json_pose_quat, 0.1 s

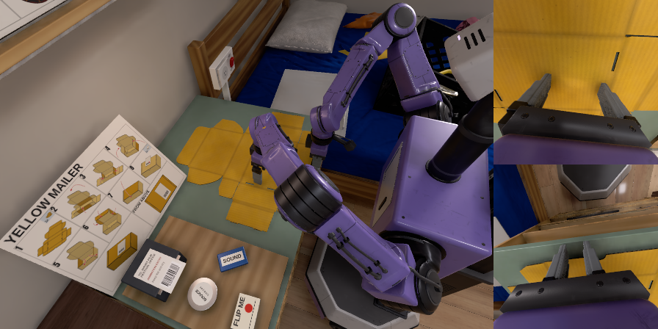R 333 -104 17, 0 -6 -100, -10 99 -6, 30. L 489 4 15, 5 0 -100, 5 100 0, 90. Base. Camera 249 468 751, 33 -50 -80, -89 -44 -10
{"right": {"position": [0.333, -0.104, 0.017], "rotation": [0.001, 0.048, -0.998, 0.032], "gripper": 0.030}, "left": {"position": [0.489, 0.004, 0.015], "rotation": [0.025, 0.023, 0.999, 0.000], "gripper": 0.090}, "base": [0.000, 0.000, 0.000]}

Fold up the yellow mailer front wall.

{"right": {"position": [0.342, -0.103, 0.013], "rotation": [0.000, 0.035, -0.998, 0.045]}, "left": {"position": [0.488, 0.004, -0.004], "rotation": [0.024, 0.024, 0.999, 0.012]}}
